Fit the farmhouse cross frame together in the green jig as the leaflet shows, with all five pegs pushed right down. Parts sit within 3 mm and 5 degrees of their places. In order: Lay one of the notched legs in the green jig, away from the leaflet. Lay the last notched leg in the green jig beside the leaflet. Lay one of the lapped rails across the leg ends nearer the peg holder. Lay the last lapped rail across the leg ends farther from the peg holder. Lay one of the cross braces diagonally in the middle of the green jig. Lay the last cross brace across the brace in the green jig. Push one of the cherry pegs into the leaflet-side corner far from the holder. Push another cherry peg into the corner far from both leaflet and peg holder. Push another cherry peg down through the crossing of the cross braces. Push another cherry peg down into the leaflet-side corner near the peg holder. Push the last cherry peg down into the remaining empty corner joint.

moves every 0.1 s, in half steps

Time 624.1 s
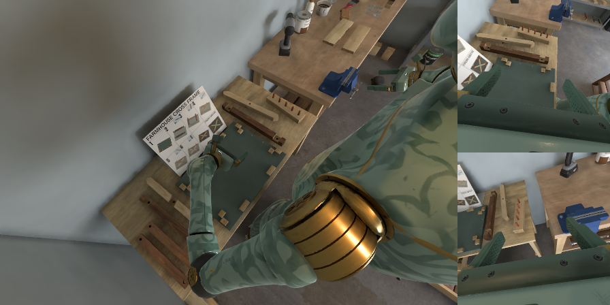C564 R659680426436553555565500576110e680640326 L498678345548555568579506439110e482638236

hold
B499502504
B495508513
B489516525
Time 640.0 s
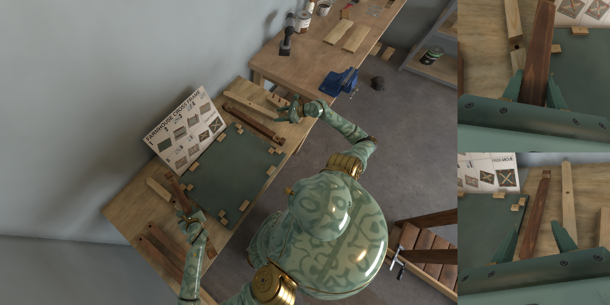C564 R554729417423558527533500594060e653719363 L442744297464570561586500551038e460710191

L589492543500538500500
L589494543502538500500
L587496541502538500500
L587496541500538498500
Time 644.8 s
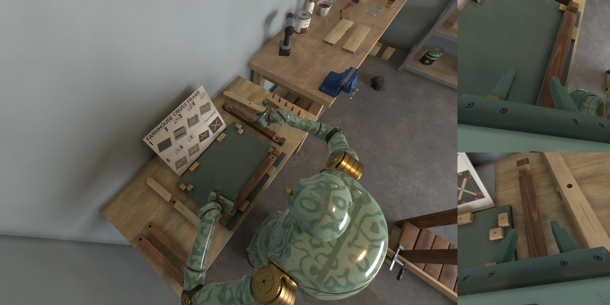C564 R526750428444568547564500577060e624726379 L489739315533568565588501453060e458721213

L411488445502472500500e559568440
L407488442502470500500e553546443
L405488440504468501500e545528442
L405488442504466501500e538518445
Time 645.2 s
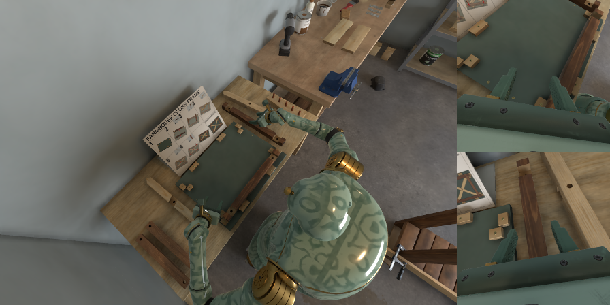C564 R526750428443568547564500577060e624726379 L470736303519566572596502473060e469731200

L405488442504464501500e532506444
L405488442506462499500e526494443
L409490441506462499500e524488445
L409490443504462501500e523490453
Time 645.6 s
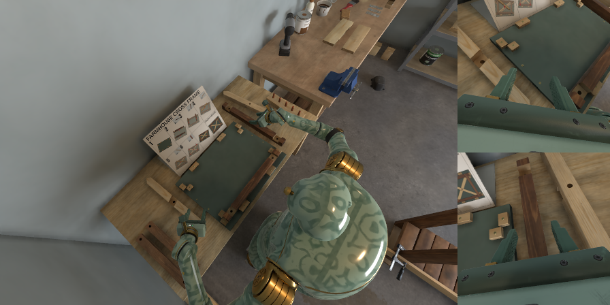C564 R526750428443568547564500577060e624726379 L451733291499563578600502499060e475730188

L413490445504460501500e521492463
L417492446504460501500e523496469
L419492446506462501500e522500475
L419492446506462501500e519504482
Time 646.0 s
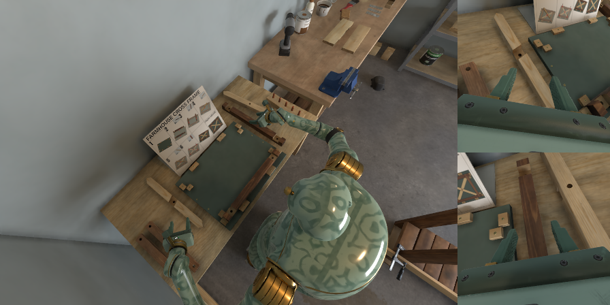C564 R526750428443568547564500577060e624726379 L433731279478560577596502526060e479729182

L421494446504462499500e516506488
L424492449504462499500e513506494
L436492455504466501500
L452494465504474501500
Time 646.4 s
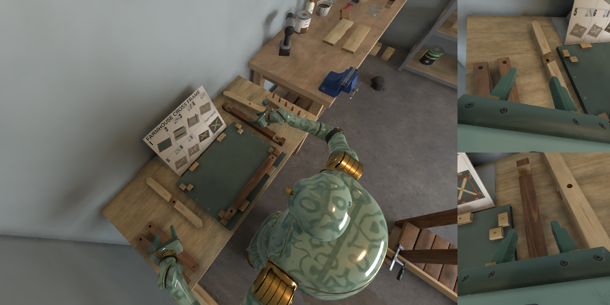C564 R526750428444568547564500577060e624726379 L419729269460558571587500549060e482730180

L471498480502484500500
L489500492
hold
hold
hold
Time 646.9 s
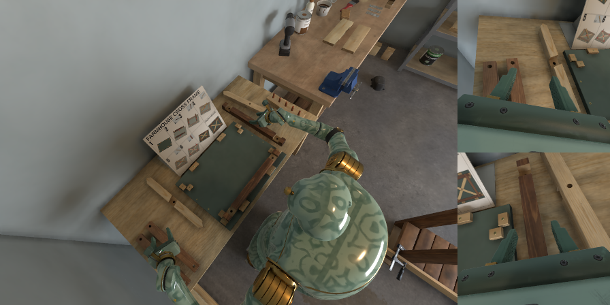C564 R526750428444568547564500577060e624726379 L416729267457557569585500553060e482730180

R496518501
R490538503e492506499
R487548504498500498500e490504501
R489544507e490504501
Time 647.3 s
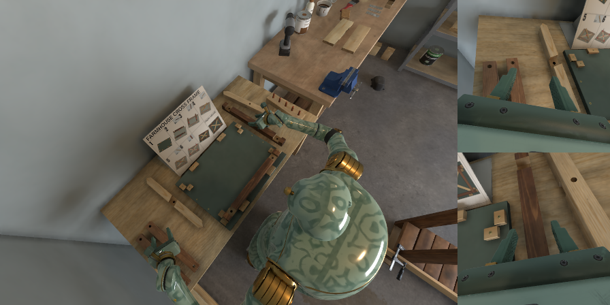C564 R524756429444569546564500577060e622727379 L416729268457557569585500553060e482730180

R491540507e490508499
R491534507e490508497
R495518503
hold
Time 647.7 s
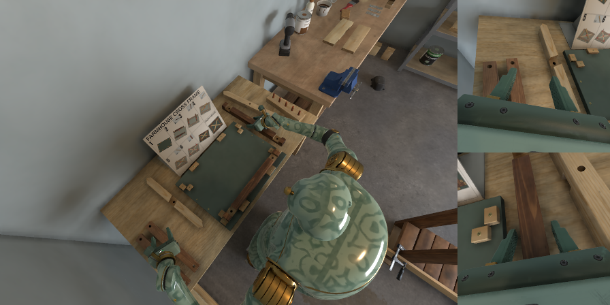C564 R522763430444569546564500577060e620729378 L416729268457557569585500553060e482730180

hold
R500498500500498500460
R500498500500498500460
R500498500500500500460
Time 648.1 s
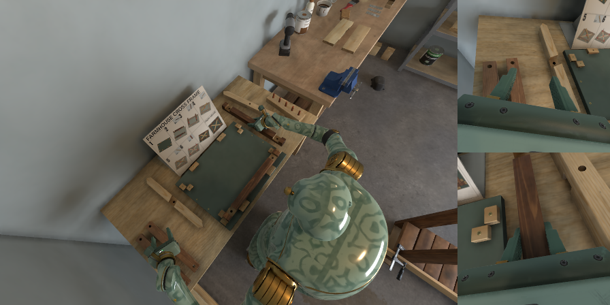C564 R522763430444569546563500577037e620729378 L416729268457557569585500553060e482730180

R500498500500500500490
R500498500500500500490
R500498500500500500490
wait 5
R502498498
hold
hold
hold
R500466500
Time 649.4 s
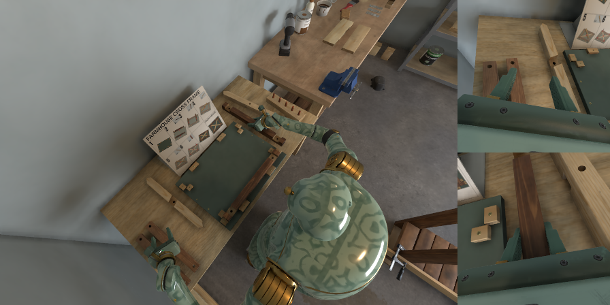C564 R522763430444569546563500577038e621729378 L416729268457557569585500553060e482730180

R504434499
R518408488502496502500
R536408475502492502500
R552424459500480500500
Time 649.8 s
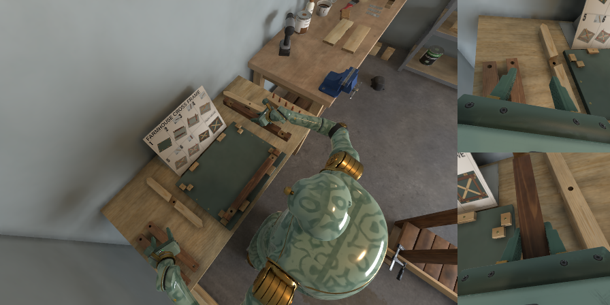C564 R527746427442569544560500580038e626720382 L416729268457557569585500553060e482730180

R558448444500470500500
R541468437500462500500
R521478438500460500500
R500486445500460500500
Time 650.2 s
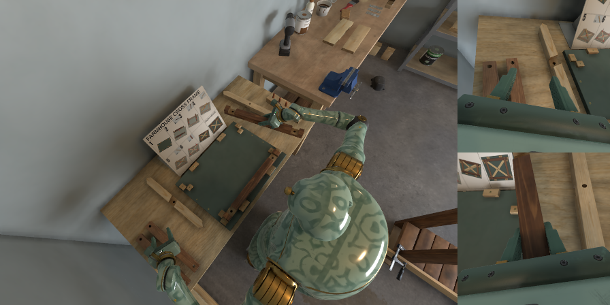C564 R535740414432569526537500593038e641705381 L416729268457557569585500553060e482730180

R485490447500460502500
R473494450500460502500
R463496450500460500500
R452498453500462500500
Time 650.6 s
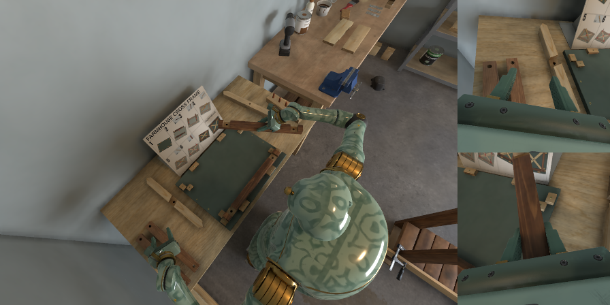C564 R528739404428569505508500600038e640703383 L416729268457557569585500553060e482730180

R444498454500462502500
R436500453500460502500
R430500454500460502500
R424500455500462502500
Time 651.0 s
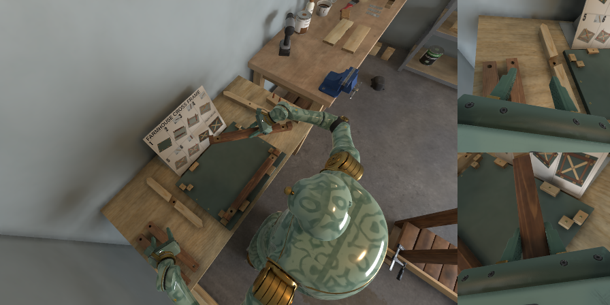C564 R517740395429569487482501598038e626713386 L416729268457557569585500553060e482730180

R417502456500462502500
R411502457502462502500
R407504459502462502500
R403506460500462502500
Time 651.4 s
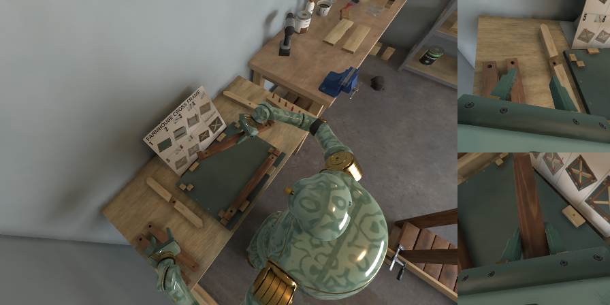C564 R495741385436568464451500587038e603718388 L416729268457558569585500553060e482730180

R399508459500462502500
R396510461500464502500
R396514465502466500500
R402522468502470500500
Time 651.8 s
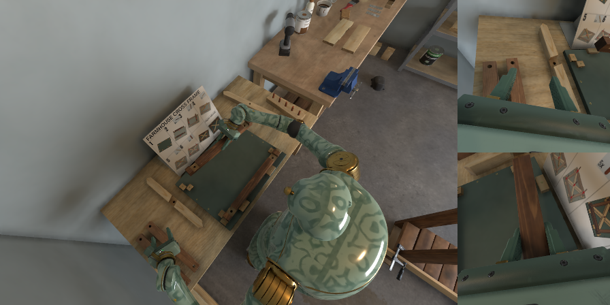C564 R474744377449568448429501570038e575715385 L416729268457558569585500553060e482730180

R413530472502474502500
R442542482500484502500
R473546492500494500500
R494532501
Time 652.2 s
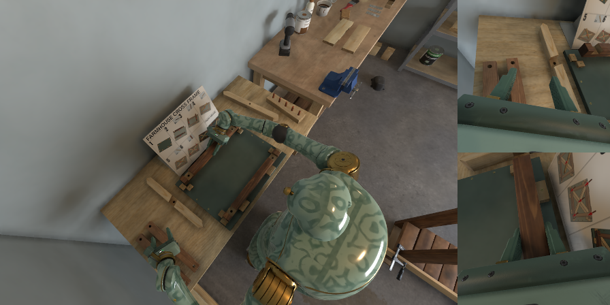C564 R463752373455568442422500562038e555710376 L416730268457558569585500553060e482730180

R502512502502500500500
hold
R502498500500500500500
R502498500
R502498500
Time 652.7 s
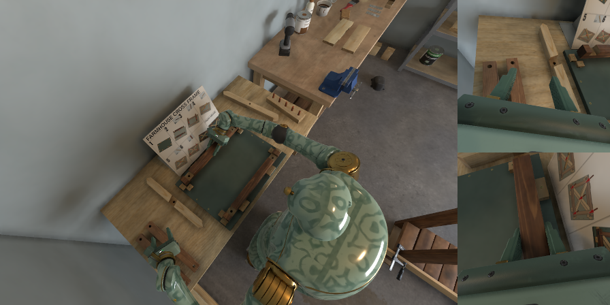C564 R463753373455568443422500562038e554710376 L416729268457557569585500553060e482730180

R506502503500500498500
R507506505503500496500
R506510503505500497500
R502510500505500497500
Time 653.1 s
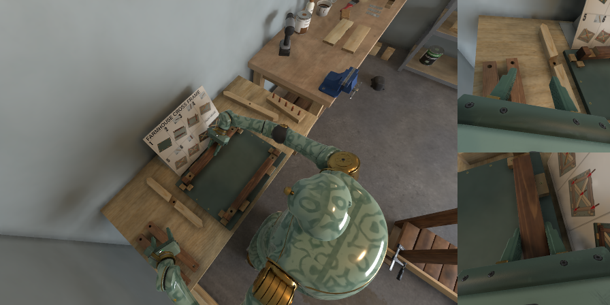C564 R464755374456570444422500562038e554710376 L416729268457557569585500553060e482730180

R499508494
R493502489
R495502489
R499506496498500502500
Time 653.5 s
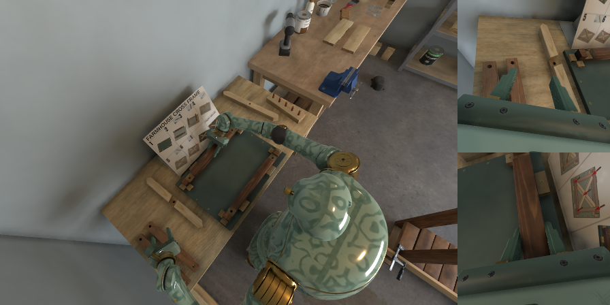C564 R463756373457571445422500562038e553711375 L416729268457557569585500553060e482730180

R502512500496500501500
R502514502495500503500
hold
hold
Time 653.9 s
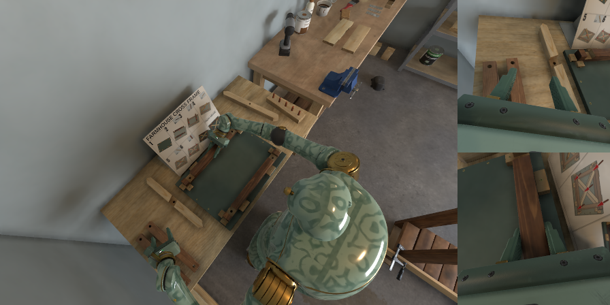C564 R463759373455568442422501562038e553712374 L416729267457557569585500553060e482730180

hold
R502502500502500498516
hold
hold
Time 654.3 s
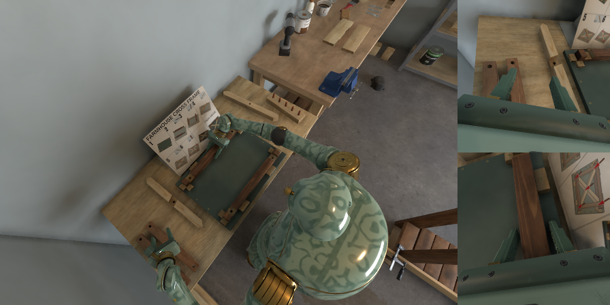C564 R463759373455569443422500562054e553712374 L416729268457557569585500553060e482730180

hold
R502494500
R507470507500502500500
R518448519500506500500e533500527
R541442540500516502500
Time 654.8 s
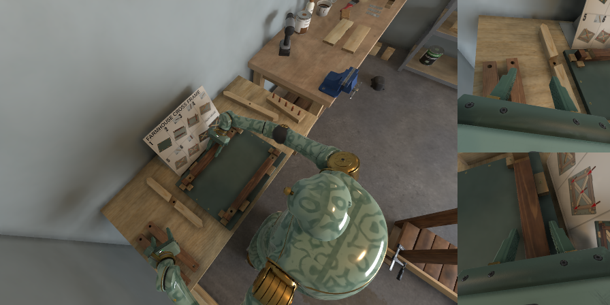C564 R464754375454569444423500564054e556711377 L416730268457557569585500553060e482730180

R562454561497528504500
R576464575497534506500
R580472578497538506503
R580476578497538506500
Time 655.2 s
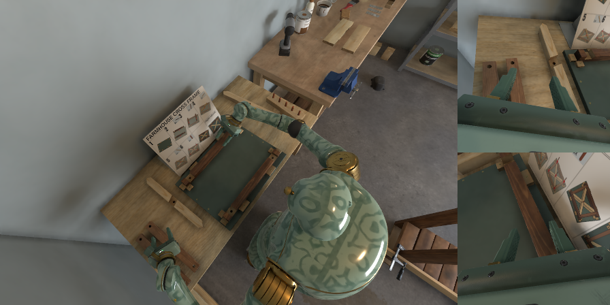C564 R479746389440567456440499580057e579716386 L416729268457557569585500553060e482730180

R580476578499538506500
R582476580499538504500
R582476578497538504500e592502505
R582476580497538506500e587500500
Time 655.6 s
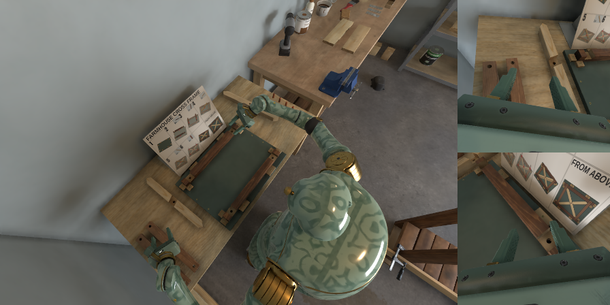C564 R496741406428564474465498593057e600716389 L416729268457557570585500553060e482730180

R582476580499538506500e585494496
R582476580499538506500
R582476578499538504503
R584476581499538504500
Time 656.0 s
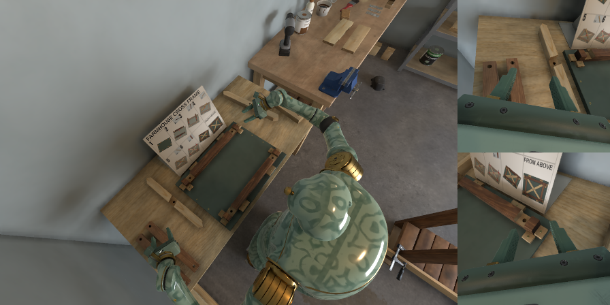C564 R513736423421561495492498600059e617714388 L416729268457557569585500553060e482730180

R584476581499538506500
R584476581499538506500
R582476578499538504500
R570480564499532504500e542480490
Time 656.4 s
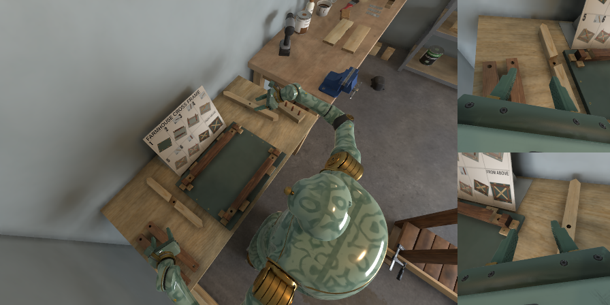C564 R530731440420558516520499598060e630708386 L416729268457557570585500553060e482730180

R554486548499524504500
R530492529500514502500
hold
hold
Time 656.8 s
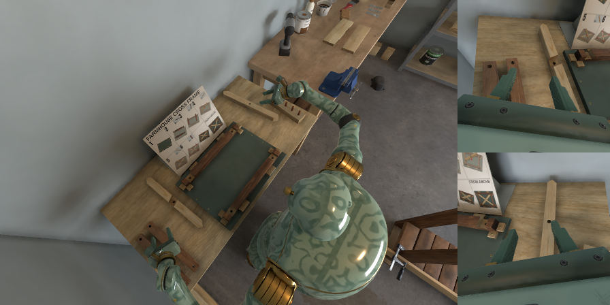C564 R538729447422557525531500595060e634706385 L416729268457557569585500553060e482730180

hold
hold
B500499500
B498494500
B495485500
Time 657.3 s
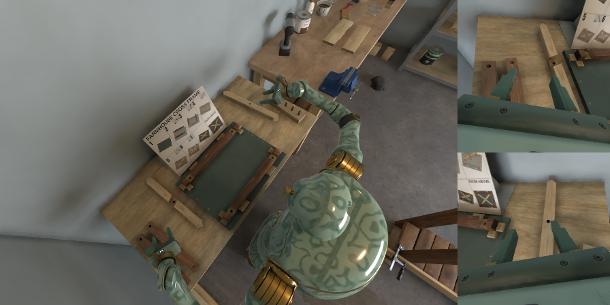C564 R538729448422557525531500595060e635706386 L417730268457557569585499553060e483730180

B492475500
B489467500
B486461500
B486459500
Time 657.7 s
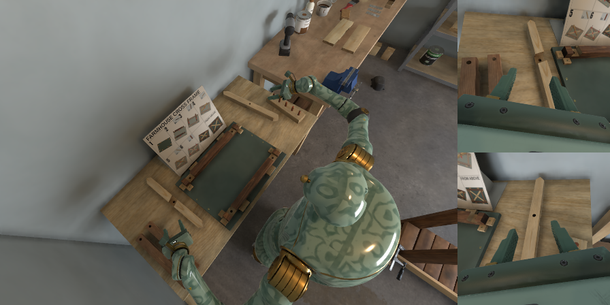C564 R549729455422557525531500595060e646706393 L428730276457557569585500553060e494730187

B486459500
B488463500
B489469501
B493479500
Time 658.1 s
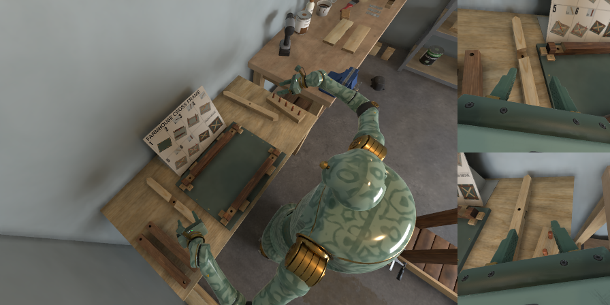C564 R565729465422557525531500595060e660706402 L444729285456557569585500553060e508730196

B496489500
hold
hold
hold
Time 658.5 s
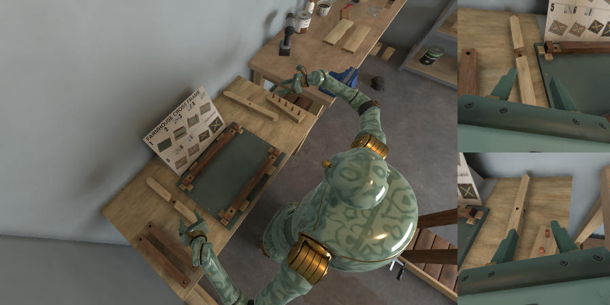C564 R565729465422557525531500595060e662706404 L444730286457557569585500553060e511730198

hold
L488510482500494500500
L473524464498486500500
L461536446498480500500
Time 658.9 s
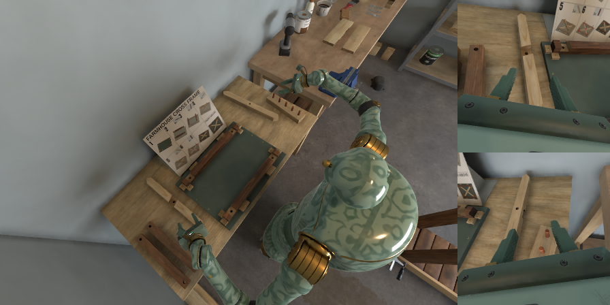C564 R566729465422557525531500595060e662706404 L441733281452558566581500559060e512731197

L455544435498476498497e529522498
L450548428498474498500e528524502
L448548428496474499497e523520505
L449548430496474499500e520516505
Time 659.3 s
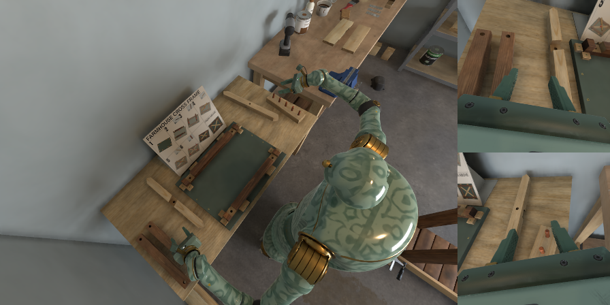C564 R566729465422557525531500595060e662706404 L430743267442559556569500572055e518735197

L453544433496474499500e515514506
L462538442498480500500e511512508
L470526457498484500500e505510507
L485516476
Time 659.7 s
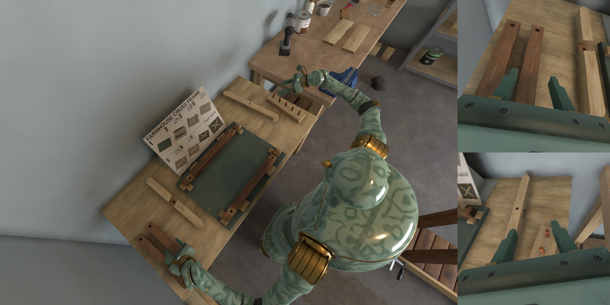C564 R566729465422557525531500595060e662706404 L423750256436561547559500581055e520737198

hold
hold
L500498500
L498502502
L489520508
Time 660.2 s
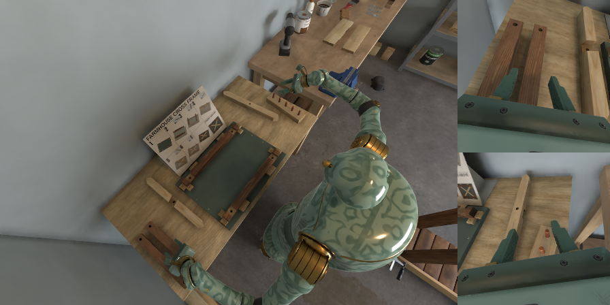C564 R566729465422557525531500595060e662706404 L422750255435561546559500581055e520738198

L480538513502502500500e486490500
L478544513e483480492
L484540510e485482490
L493524505e491492495
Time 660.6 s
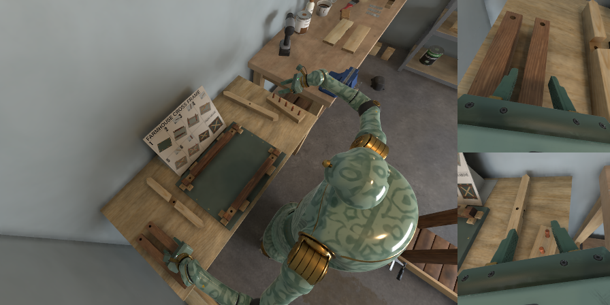C564 R566729465422557525531500595060e662706404 L418759258436560548559500580055e517735198

hold
hold
L502498500500500500460
L500500500500500500460
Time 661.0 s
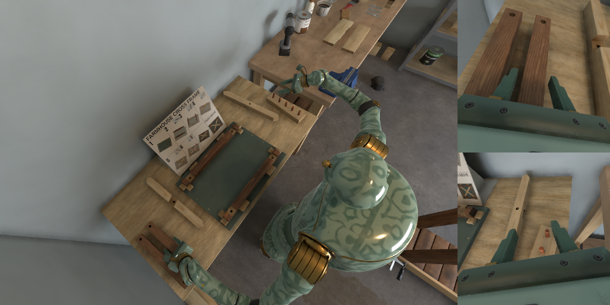C564 R566729465422557525531500595060e662706404 L418760258436560547559500580053e517735198

L500500500500500500460
L500500500500500500490
L500500500500500500490
L500500500500500500490
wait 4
L500468498e487470478
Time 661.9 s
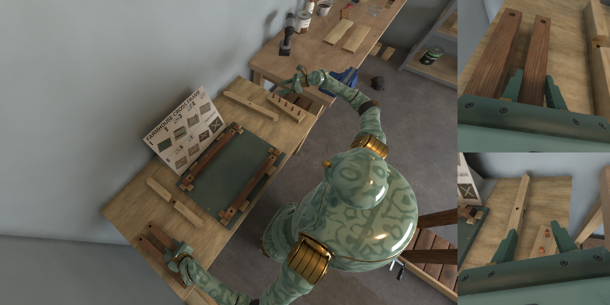C564 R566729465422557525531500595060e662706404 L418760258436560548559499580038e517735198

L502436500e478450467
L510412514e476452472
L524412532e480468487
L542440557e488490502
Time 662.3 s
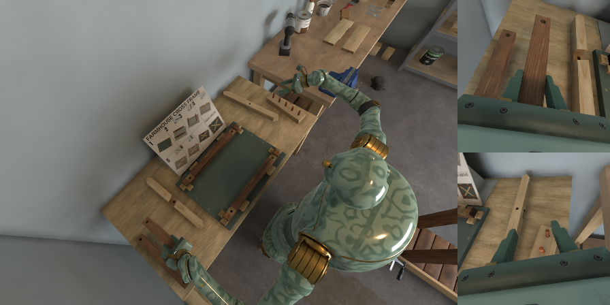C564 R566729465422557525531500595060e662706404 L421743263436561547559500581038e512726192

L559472579e493514519
L570492591e497532534
L571494595e496536542
L573494595500504500500e493538550
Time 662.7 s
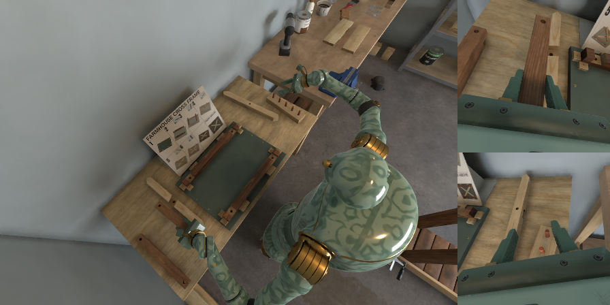C564 R566729465422557525531500595060e662706404 L436741282436560547559500581038e511731199

L572496593e492540557
L572496593e494542568
L572496593e497542576
L572496593502502500500e502542585
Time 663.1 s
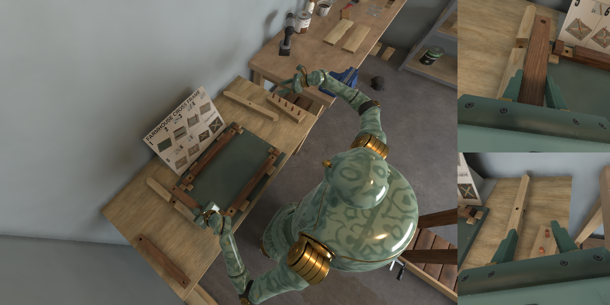C564 R566729465422557525531500595060e662706404 L451741301436561548560500580038e510740213

L572496593e507542590
L572496591e513538597
L572496591e518532600
L572496591500502500500e522526600
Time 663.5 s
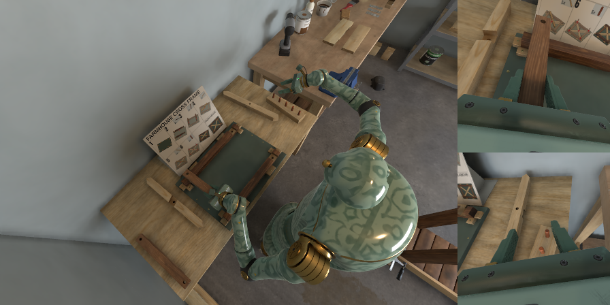C564 R566729465422557525531500595060e662706404 L465740321436560548560500580038e512748233

L572496591e528520599
L572496593502504500500e533516598
L572496591e533508594
L572496591e535500592
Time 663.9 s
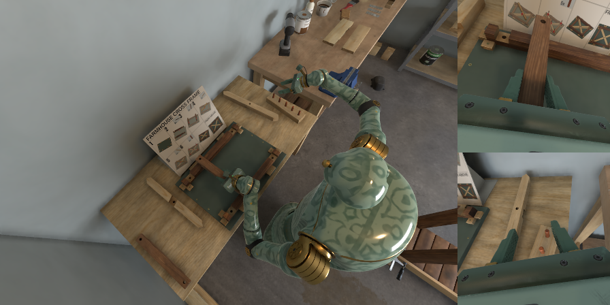C564 R566729465422557525531500595060e662706404 L480740340437560549562500579038e519752254

L574494591e536494588
L574496591
L572496591
L572494591
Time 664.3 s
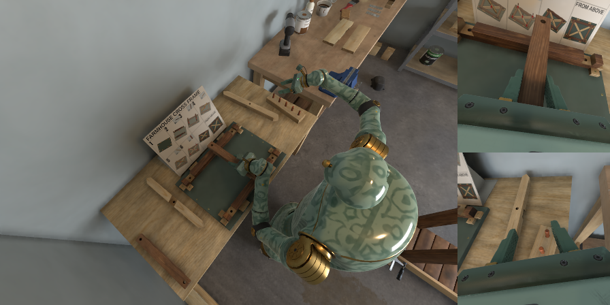C564 R566729465422557525531500595060e662706404 L495740360437560549561500579038e526749272

L572496591500502498500
L572496591
L572496591
L574496591502504500500e525454568
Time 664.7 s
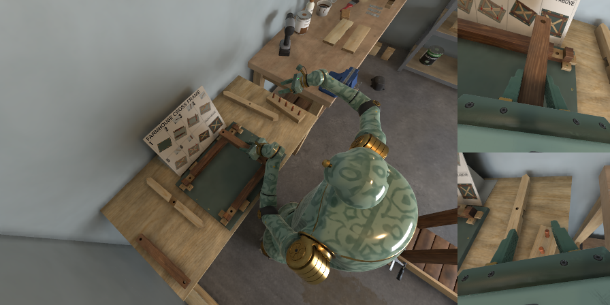C564 R566729465422557525531500595060e662706404 L510739379437561549562500579038e535743288

L569502584e505446563
L550520562e490456543
L527536534e491478521
L508530513
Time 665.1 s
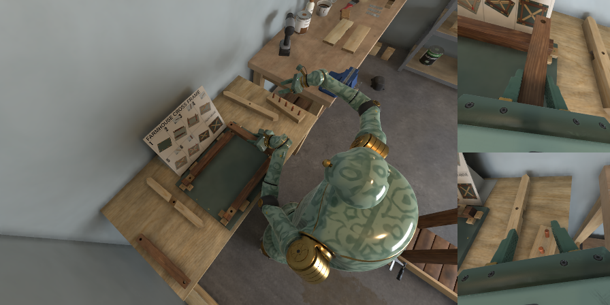C564 R566729466422557525531500595060e662706404 L519743391437560550562500578038e535734297

L502512502
hold
hold
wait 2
L501506494
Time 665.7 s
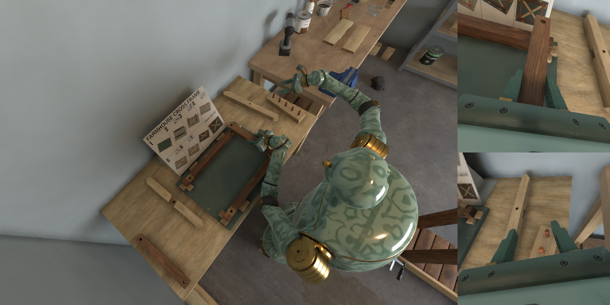C564 R566729465422557525531500595060e662706404 L519744391438560551563499578038e534734297

L501516492498498500500
L501522494
L500524498
L500526498
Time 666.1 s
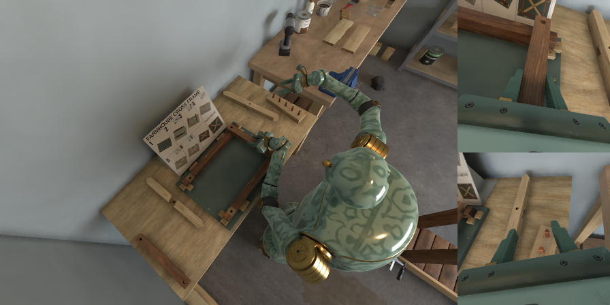C564 R566729465422557525531500595060e662706404 L519749390438561549562500578038e535736296

L500526498
L500526498
L502526498
L500526498
